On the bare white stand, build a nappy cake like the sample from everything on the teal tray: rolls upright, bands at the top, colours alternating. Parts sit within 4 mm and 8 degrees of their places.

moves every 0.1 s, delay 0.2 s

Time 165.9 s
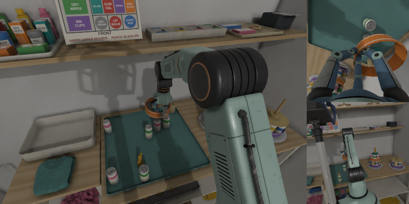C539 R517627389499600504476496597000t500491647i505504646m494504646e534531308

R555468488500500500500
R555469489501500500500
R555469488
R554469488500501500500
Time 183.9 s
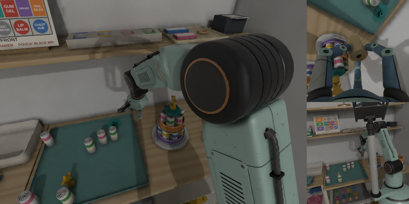C539 R484617380491593536477463590040t500471646i525513646m476514646e530520287

R540472475
R547480486
R554487497
R560493506499501499500
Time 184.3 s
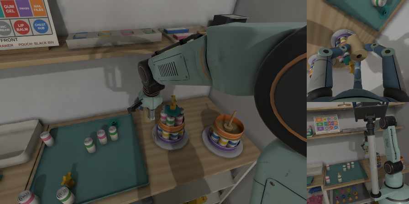C539 R500604367491593536478463590040t500471646i525513646m476514646e540513270

R564498511
R565499513
R566499514
R566500514500501499500
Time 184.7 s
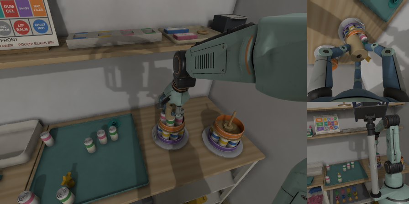C539 R526601369491593535478464591040t500471646i525513646m476514646e543513267

R566500515
R566500515
R567501514500501499500t500513495i483493493
R566501514
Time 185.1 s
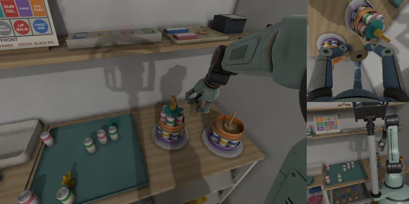C539 R554601374491593535479464591040t500471646i525513646m476514646e545514274

R566500514
R563501513
R557504511
R547506509
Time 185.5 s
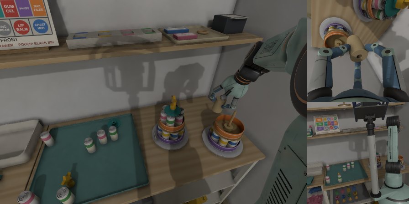C539 R583601380491593535480464591040t500472646i524514646m476514646e554518285

R535506507500501499500
R522506505
R511506503
R505504501
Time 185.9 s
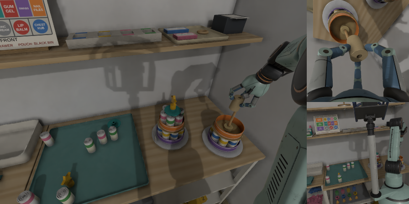C539 R601603383492593535480464591040t500472646i524514646m476514646e562522292

hold
R500500500
hold
hold
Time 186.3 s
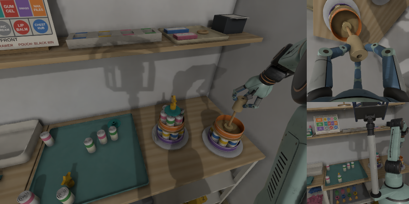C539 R604605384492593535480464591040t500472646i524514646m476514646e562522293

hold
R499502500499500500500
R499504501498500500500
R499506502497500500500
R499507502497500499500
R499508501498500499500
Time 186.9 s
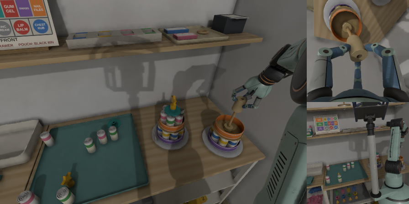C539 R603606384492594533480466592040t500472646i524514646m476514646e563523294

R500507500499500500500
R500506500
R500504500
hold
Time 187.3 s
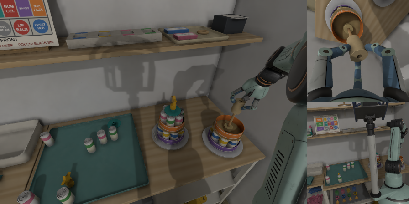C539 R603609385493595530480469593040t500472646i524514646m476514646e563524296

hold
hold
R500504500
R500509500
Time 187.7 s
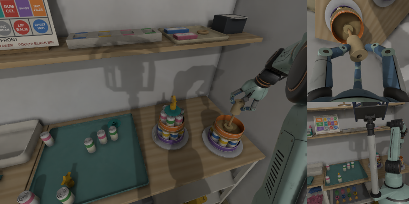C539 R603610385493595530480469593040t500472646i524514646m476514646e563524296

R500517500
R500523500
R500526500
R500526500
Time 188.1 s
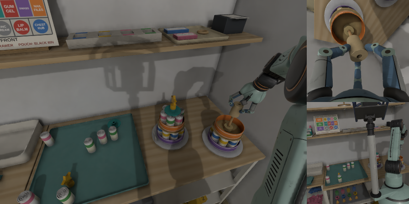C539 R603617384493595530480469593040t500472646i524514646m476514646e564525298

R500527500
R500526500499500499500
R500525500
R500522500500500500500
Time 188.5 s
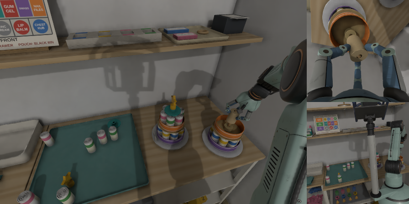C539 R603628385493595530480469593040t500472646i524514646m476514646e566528302

R500515500
R500509500
R500504500
hold
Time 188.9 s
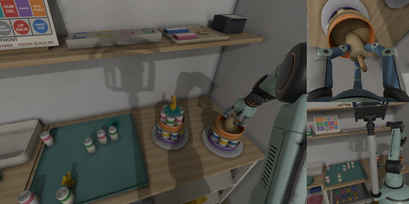C539 R603635385493595530480469593040t500472646i524514646m476514646e568530304

hold
Rt500510497i488494496m513494495
Rt500503499i496498499m504498499
Rt500499500i501500500m499500500
Rt500497500i502501500m497501500
Rt500495500i504502500m496502500
Rt500484500i513508500m487508500
Rt500488500i512507500m489507500
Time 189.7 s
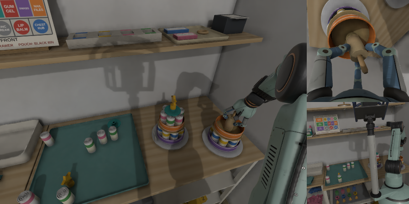C539 R603636384493595530480469593045t500469646i527515646m473515646e568530304

Ri508505500
hold
hold
R500499500
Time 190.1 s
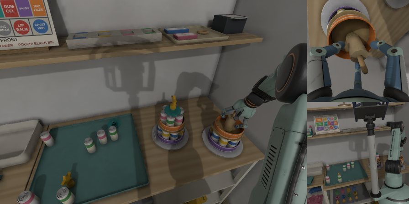C539 R603636385493595530480469593071t500457646i538522646m462522646e568530304

R500496500
R500491500
R499483500
R497476499
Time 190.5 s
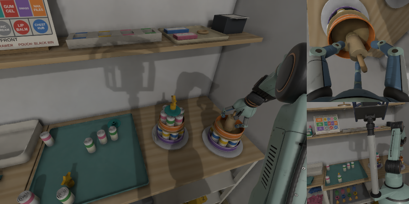C539 R603634385493595530480469593072t500456646i538522646m462522646e567529304

R490471498500499500500
R481471497499498500500
R469474494499496500500
R458479492499495500500
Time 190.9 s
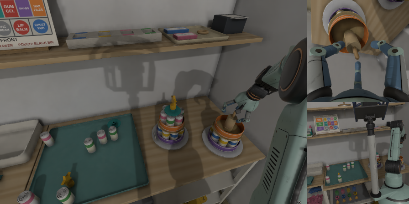C539 R599622384493595529478470593072t500456646i538522646m462522646e563525298

R447485491498494499500
R440490490497494499500
R438494489497493500500
R439497489498492500500
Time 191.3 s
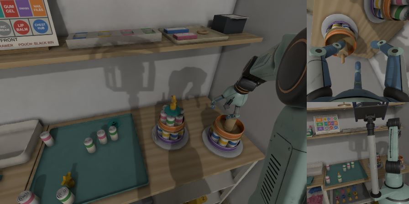C539 R577615380492596526470473591072t500456646i538522646m462522646e553520290

R438501490498492500500
R437505490497491500500
R437509490497490500500
R438512491497489499500
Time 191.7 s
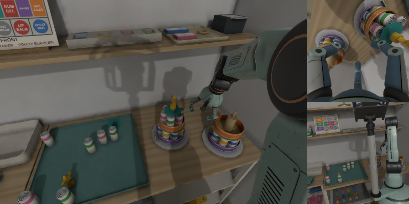C539 R550616375490597522459476588072t500456646i538522646m462522646e545517284

R437513492497489499500
R437514492497490499500
R437515493497490499500
R438515495498490499500
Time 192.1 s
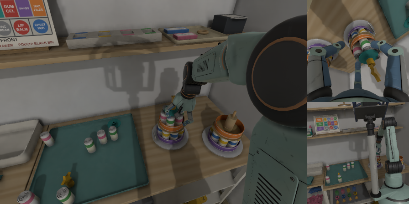C539 R523621371490598516445481582072t500456646i538522646m462522646e539518286

R438516498498491500500
R438516501498492500500
R439516505498493500500
R439516509499494500500
